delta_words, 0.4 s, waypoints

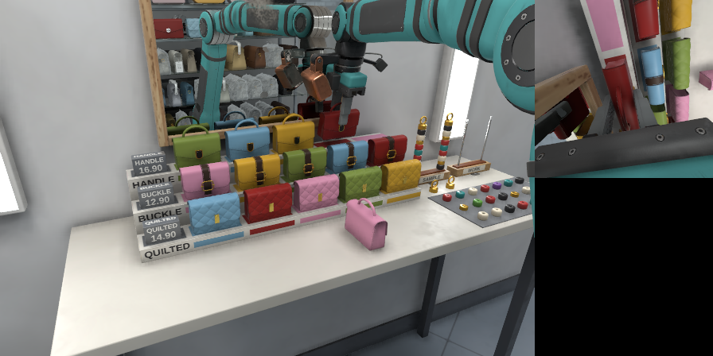R 180 230 914, -6 99 14, 37 15 -92, 30. Base. Camera 436, -1 40 92, 100 1 0

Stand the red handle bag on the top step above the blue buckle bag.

R left 2 down 21 away 5 tipaway 0 close 30 B500500500
